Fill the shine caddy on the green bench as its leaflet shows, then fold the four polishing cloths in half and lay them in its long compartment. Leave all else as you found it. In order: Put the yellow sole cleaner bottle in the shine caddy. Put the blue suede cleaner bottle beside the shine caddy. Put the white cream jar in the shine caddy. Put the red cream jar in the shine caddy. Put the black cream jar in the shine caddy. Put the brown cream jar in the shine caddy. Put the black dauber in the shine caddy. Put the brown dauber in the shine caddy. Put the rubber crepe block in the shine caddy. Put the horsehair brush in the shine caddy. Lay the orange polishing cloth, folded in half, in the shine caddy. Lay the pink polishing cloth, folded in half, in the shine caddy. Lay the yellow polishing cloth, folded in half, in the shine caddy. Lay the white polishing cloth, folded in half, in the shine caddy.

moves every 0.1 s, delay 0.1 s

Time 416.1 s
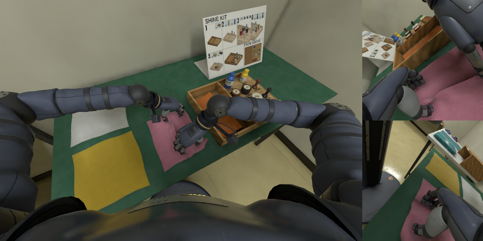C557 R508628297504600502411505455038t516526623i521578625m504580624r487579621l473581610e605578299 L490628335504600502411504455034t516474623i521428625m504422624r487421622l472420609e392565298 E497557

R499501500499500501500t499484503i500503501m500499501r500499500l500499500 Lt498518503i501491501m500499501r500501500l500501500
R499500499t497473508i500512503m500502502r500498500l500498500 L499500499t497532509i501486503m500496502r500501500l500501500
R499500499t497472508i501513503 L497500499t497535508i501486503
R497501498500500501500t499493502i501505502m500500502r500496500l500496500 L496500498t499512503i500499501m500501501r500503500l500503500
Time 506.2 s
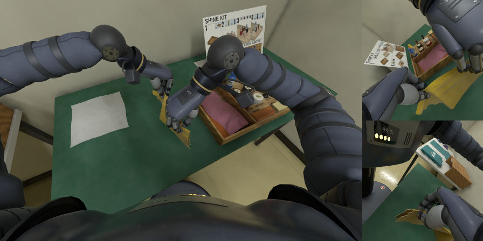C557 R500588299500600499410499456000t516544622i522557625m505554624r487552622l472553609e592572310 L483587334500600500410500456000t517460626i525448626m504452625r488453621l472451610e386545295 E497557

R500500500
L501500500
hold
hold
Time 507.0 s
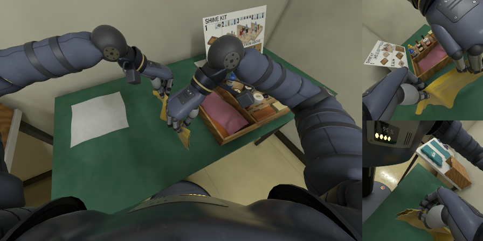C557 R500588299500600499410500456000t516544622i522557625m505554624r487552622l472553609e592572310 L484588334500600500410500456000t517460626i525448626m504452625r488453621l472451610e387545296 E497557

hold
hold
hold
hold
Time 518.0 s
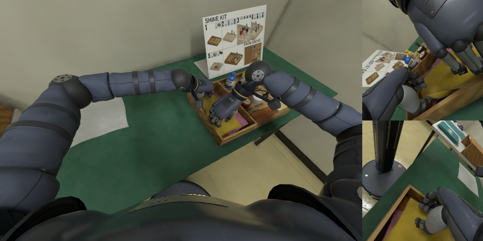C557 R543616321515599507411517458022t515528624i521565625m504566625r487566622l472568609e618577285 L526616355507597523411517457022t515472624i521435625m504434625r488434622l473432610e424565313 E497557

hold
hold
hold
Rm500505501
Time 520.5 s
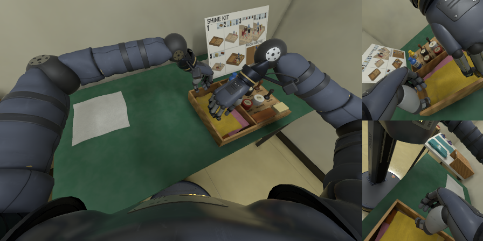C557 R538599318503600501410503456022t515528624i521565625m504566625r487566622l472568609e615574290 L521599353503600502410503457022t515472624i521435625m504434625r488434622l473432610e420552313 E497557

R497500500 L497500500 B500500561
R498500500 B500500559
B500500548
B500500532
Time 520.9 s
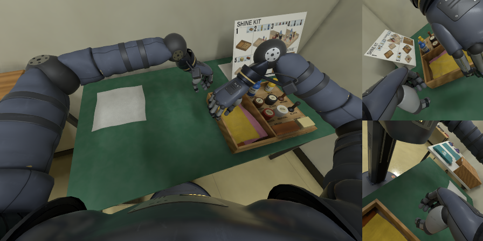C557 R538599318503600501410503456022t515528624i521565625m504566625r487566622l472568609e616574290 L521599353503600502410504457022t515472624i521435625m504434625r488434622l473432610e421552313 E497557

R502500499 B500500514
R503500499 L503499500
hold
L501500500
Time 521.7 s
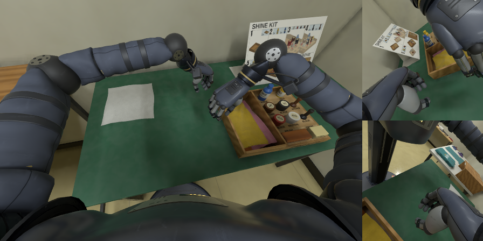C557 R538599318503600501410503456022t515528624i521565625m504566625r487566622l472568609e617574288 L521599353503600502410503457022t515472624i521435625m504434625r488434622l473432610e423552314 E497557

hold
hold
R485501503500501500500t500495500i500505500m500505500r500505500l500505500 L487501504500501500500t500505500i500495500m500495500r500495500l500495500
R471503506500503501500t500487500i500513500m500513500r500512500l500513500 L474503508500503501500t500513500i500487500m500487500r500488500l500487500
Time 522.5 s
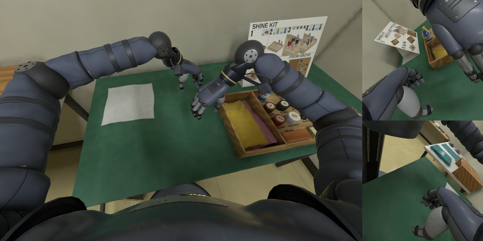C557 R521601322503600500408503462060t515509624i521584625m504584625r487584622l473584609e605578298 L506601358502600501408502462059t515491624i521416625m504416625r488416622l473415610e413555311 E497557

R466505507500503501500 L470505510500503501500e484504493
R466505507500503501500 L469505509499503500500e484501493
R467505507500503501500 L469505509499503500500e484503492
R468505507500503501500 L470505509500503501500
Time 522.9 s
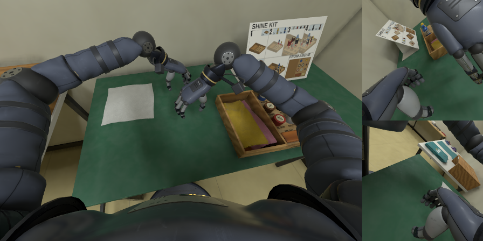C557 R508603325502600500406502465061t515509624i521584625m504585625r487585622l473588609e597579304 L494603362501600500406501466061t515491624i521416625m504415625r488415622l473413609e407556309 E497557

R468505508501503501500 L472505509500503501500
R468505507501503501500 L471505509500503501500
R468506507500503501500 L471505509500503500500
R468506507500503501500 L471506509500503500500
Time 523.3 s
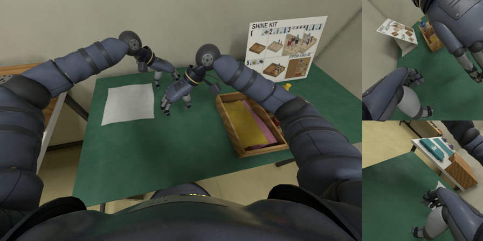C557 R492605329501600500405501470061t515509624i521584625m504585625r487585622l473588609e583582310 L480605366500600500404500471061t515491624i521416625m504415625r488415622l473413609e401559305 E497557

R468505507500503500500 L472506509500503500500
R469505507500503500500 L472506508
R468506507501503501500 L471506509500502500500
R467507507501503501500e474498506 L471506509500503500500e494500497
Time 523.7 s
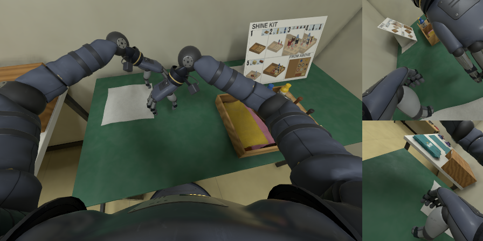C557 R478608332500600500403500474061t515509624i521584625m504585625r487585622l473588609e571582314 L468608370501600500403501474061t515491624i521416625m504415625r488415622l473413609e397562303 E497557

R466507507500503501500 L470507509500503500500
R465506508500503500500 L468507510500503500500
R464507507501503500500 L468508510500503500500
R464507508501503501500 L468508510500503500500
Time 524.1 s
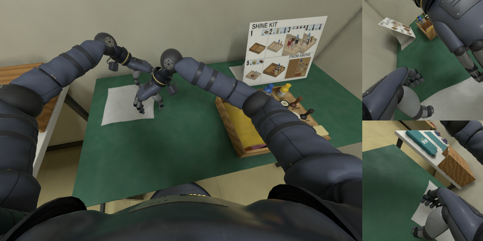C557 R463611335500600500402500479061t515509624i521584625m504585625r487585622l473588609e557581316 L454611374501600500402501479061t515491624i521416625m504415625r488415622l473413609e396563301 E497557

R465508508500503501500 L469507510500503500500
R466508507 L470507510500502500500
R468508506501502500500e472487502 L472508509500502500500
R470508506501502501500e478482503 L474509508500502500500
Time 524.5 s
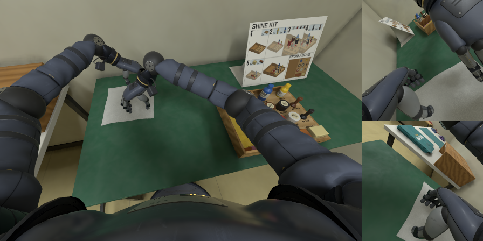C557 R448615338500600499402500482061t515509624i521584625m504585625r487585622l473588609e543579316 L441614379502600500402502482061t515491624i521416625m504415625r488415622l473413609e397564302 E497557

R474508506500502501500e479483502 L477508507500502500500
R478508505500502500500e478486500 L480508506500502500500
R483508505e483488499 L484508505
R487509503e488492498 L487509504
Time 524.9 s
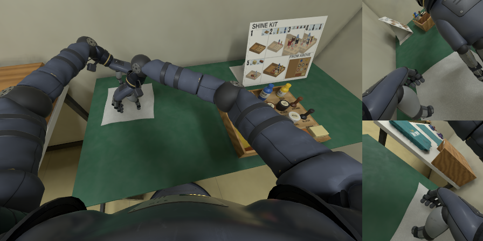C557 R439618341500600499401500484061t515509624i521584625m504585625r487585622l473588609e536573316 L433618381502600500401502485061t515491624i521416625m504415625r488415622l473413609e399565303 E497557

R491509502500501501500e490496499 L490509503
R493509502e492499498 L494509502
R494510502e493501497 L495510501
R495511501 L495511501
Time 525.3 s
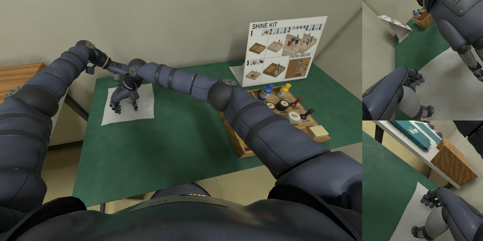C557 R435622342499600499401499485061t515509624i521584625m504585625r487585622l473588609e530571315 L429622382502600500401502485061t515491624i521416625m504415625r488415622l473413609e402566305 E497557

R496511500 L496511501
R498510500 L498510501
R500506500
L500501500
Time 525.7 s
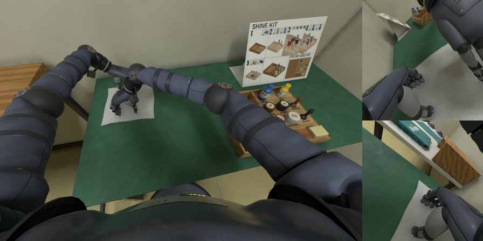C557 R434626342499600499401499485061t515509624i521584625m504585625r487585622l473588609e528573314 L428626383502600500401502485061t515491624i521416625m504415625r488415622l473413609e404568305 E497557

hold
hold
R500502500 L500502500
R500503500 L500504500
R500504500 L500505500
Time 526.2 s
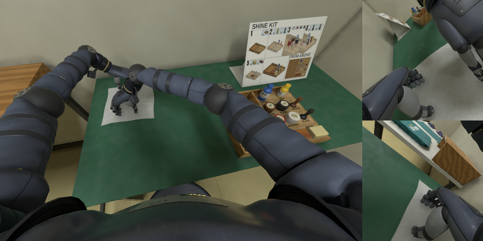C557 R434627342499600499401499485061t515509624i521584625m504585625r487585622l473588609e528573314 L428626383502600500401502485061t515491624i521416625m504415625r488415622l473413609e405568305 E497557

R500504500 L500504500
R500503500 L501502500
L501501500
hold
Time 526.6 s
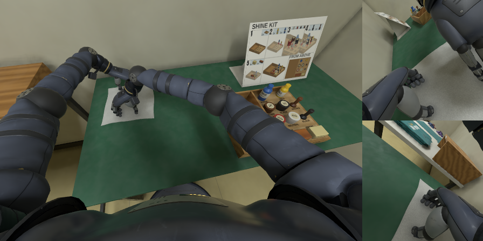C557 R434628342499600499401499485061t515509624i521584625m504584625r487585622l473588609e528574314 L428628383502600500401502485061t515492624i521416625m504415625r488415622l473413609e405569306 E497557

hold
Lt500499500
Rt500502500r500497500l500497500 Li500501500r500503500l500503500
R501501500t501510500i500495500m500498500r500494500l500493500 L501501500t500490500i500505500m500502500r500507500l500507500
R502501500t501518499i499491500m500495500 L503501500t501482499i500509500m500504500r500506500
R503501500t502524497i499488499m500493499r500496500 L504501500t501476497i499512499m500506499
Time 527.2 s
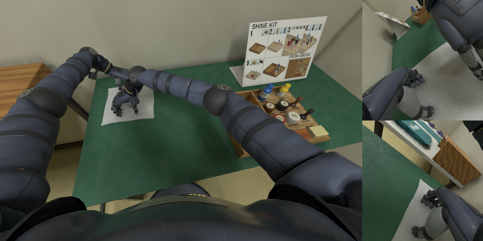C557 R434628342499600500401499485056t515512624i521582625m504584625r487581622l473582610e528574314 L428628383501600500401501485057t515490624i521419625m504416625r488419622l473418609e405569306 E497557

R503501501t502522496i500489499m500492499r500496500l500497500 L504501501t502478496i499511499m500507499r500504500l500504500
R503501501t501514497i500491499m500491499r500493500l500493500 L503501501t501484497i500510499m500509499r500507500l500507500
R504500501t498488503i500503501m500496501r500497500l500497500 L503500500t500493499m500508500r500509500l500508500
R504500501t498484503i500505501m500498501 L503500500t499500501i500503500r500508500l500507500
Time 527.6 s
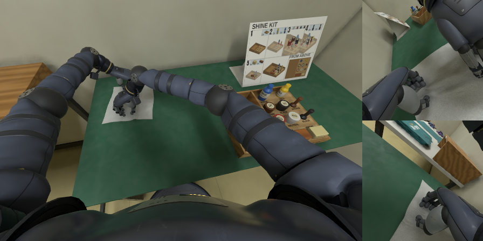C557 R435628342499600499401499485022t517535621i521569624m504575624r487575622l473576610e530574314 L429628383502600500401502485021t517465621i521432624m504426624r488426622l472424609e406569306 E497557

R504500501t499489503i500503501m500497501r500499500l500499500 L503500501t499503501m500503500r500506500l500505500
R504501501t500496501m500495500 L503500501500500499500t499506502i500499501m500501501r500502500l500502500
R503501501t500500501m500498500r500496500 L503500501t499509502i500496501m500499501r500497500l500498500
Rt500506499i500496499m500498499r500493500l500494500 L502500500t499511502i500494501m500498501r500495500l500495500
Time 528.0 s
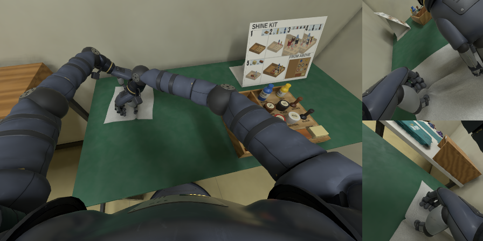C557 R436628342499600499401499485035t515523624i521573626m504573626r487574622l473575610e531574315 L430628383502600500401502485021t516468622i521433624m504430624r488433622l472430609e406569306 E497557

Rt501508498i500494499m500498499l500494500 Lt500510502
R501501500t500506499i500496500 Lt500508501
Rt500494500i500503500m500501500r500505500l500504500 Lt500507501r500499500
Rt499491501
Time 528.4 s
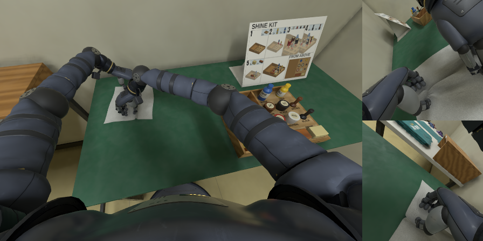C557 R437628343499600499401499485025t515530623i521568625m504571625r487567622l473569610e531575315 L431628383503600500401503485033t515476624i521428625m504428625r488428622l472425609e406569306 E497557

Rt500491501 Lt500506501
Rt500494501 Lt500506500
Rt500495501
Rt500495501
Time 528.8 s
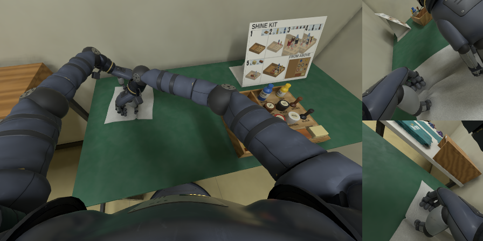C557 R437628342499600499401499485035t515522624i521572625m504572625r487573622l473574610e531575315 L431628383503600500401503485036t515479624i521428625m504428625r488427622l472425609e406569306 E497557

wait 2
Lt500503501
Rt500496500l500501500 Lt500499501i500504500m500503500r500503500l500503500
R500497501 Lt500496500
R500494501t500496500i500501500m500501500r500501500 Li500502500m500501500r500506500l500506500
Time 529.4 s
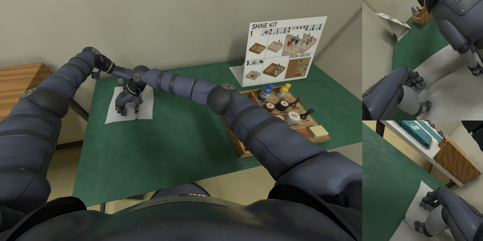C557 R437628343499600499401499485037t515520624i521572625m504572625r487573622l473575610e531574315 L431628383502600500401502485034t515479625i521430625m504429625r488429622l472427609e406569306 E497557

R500491501t500499500e502492503 Lt501487497i500505499m500504499r500506500l500506500
R500491500t500501500m500501500r500501500l500501500e502490504 Lt502479495i500509498m500506499
R500490500t500502500 Lt502479494i500510497m500506498r500503500
R500490501i500501500m500501500r500501500l500502500 Lt501486496i500508498m500505499r500503500l500503500
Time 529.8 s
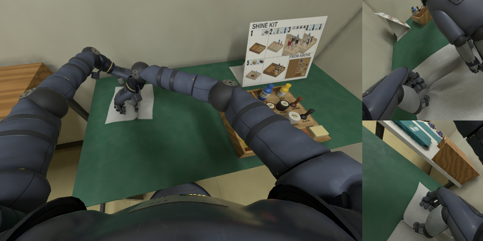C557 R437624343499600500401499485040t515518624i521573625m504573625r487574622l473576610e532571316 L431628383502600500401502485013t516464621i521437624m504434625r488435622l472433609e406569306 E497557

R500491501 Lt500493498i500506499m500505499r500504500l500504500
R500492500
R500494500 L501500500t500496499i500504499m500504499r500504500l500504500
Li500505499m500504500
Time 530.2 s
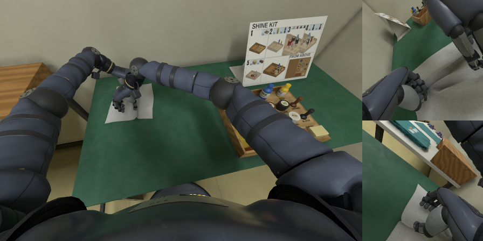C557 R437621343499600499401499485040t515519624i521574625m504574625r487575622l473577610e532569317 L431628383503600500401503485000t517455619i521443623m504440623r488439622l472437609e406569306 E497557

Lt500495499r500503500l501503500
L500500500i500505499m500503500r500503500l501503500
L500500500
L500498500t500499500i500502499m500501500r499500500l500500501
L500494500500500501500t499508503i500498501m500497501r500496500l500496500
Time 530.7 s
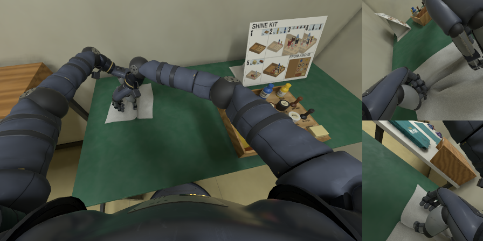C557 R437620343499600499401499485040t515519624i521574625m504574625r487575622l473577610e532569317 L431628383503600500401503485000t516454620i521444624m504443624r488443622l473441609e406569306 E497557

L500492501t499514505i500494502m500494502r500494500l500494500
L500493501t499516504i500492502m500492502r500492500l500493500
L501493502t500513502i500491501m500492501r500492500l500492500
L501493503t500505500i500496500m500497500r500497500l500497500
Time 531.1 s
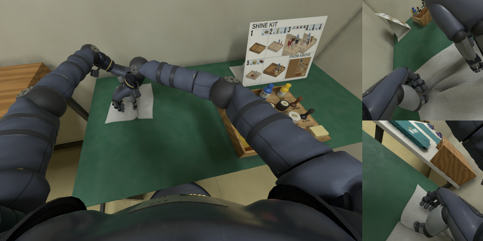C557 R437620343499600499401499485040t515519624i521574625m504574625r487575622l473577610e532569317 L431625384502600500401502485013t515466624i521439625m504438625r488438622l473436609e406568306 E497557

L501494504t500509500i500492500m500492500r500492500l500492500
L501495504m500494500
hold
L500498501
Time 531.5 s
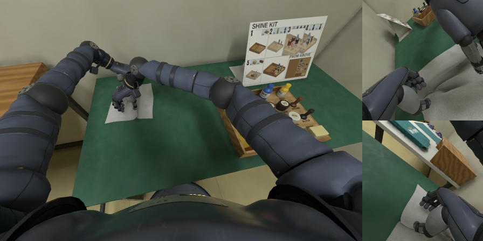C557 R437620343499600499401499485040t515519624i521574625m504574625r487575622l473577610e532569317 L431623385502600500401502485034t515478624i521429625m504429626r487428622l473426609e408566308 E497557

hold
hold
L500500503504500501500
L499501506509500502500e484500492
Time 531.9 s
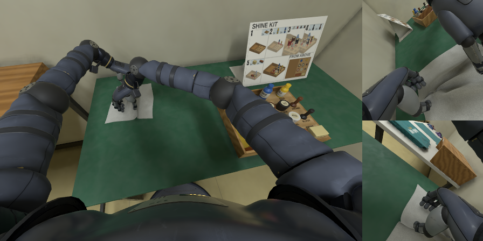C557 R437620343499600499401499485040t515519624i521574625m504574625r487575622l473577610e532569317 L431622385502600500401502485036t515479624i521428625m504428626r487427622l473425609e408566308 E497557

L498501506510500502500
L497502505508500501500
L498503505505500500500
R500500500 L499503504504500500500
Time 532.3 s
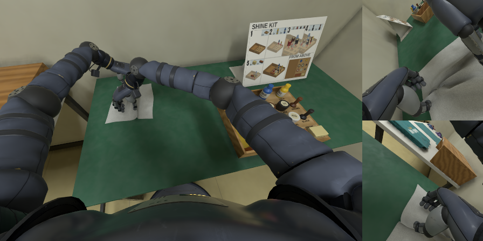C557 R437621343499600499401499485040t515519624i521574625m504574625r487575622l473577610e532569317 L430623388499599512401501485036t515479624i521428625m504428626r487427622l473425609e403567305 E497557

L500504503
L499506502
L499508502
L499509501
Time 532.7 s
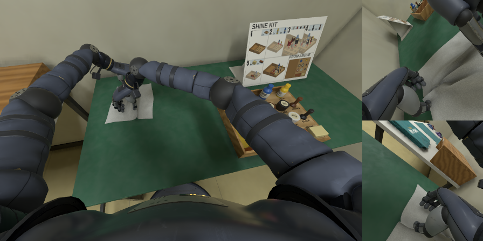C557 R437621343499600499401499485040t515519624i521574625m504574625r487575622l473577610e532569317 L430625390499599516401502485036t515479624i521428625m504428626r487427622l473425609e403568305 E497557

L500507500
hold
hold
hold
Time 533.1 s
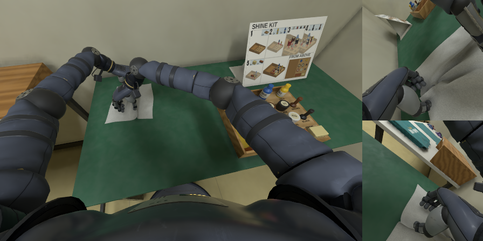C557 R437621343499600499401499485040t515519624i521574625m504574625r487575622l473577610e532569316 L430628390500599516401502485036t515479624i521428625m504428626r487427622l473425609e405569305 E497557

Lt500496500i500502500m500501500r500507500l500506500
Lt501488498i500506499m500504499
Lt502480495i500510498m500506498l500505500
Lt502480494i499511497m500507498r500503500l500503500
L500499500t501486496i499508498m500506499r500503500l500503500
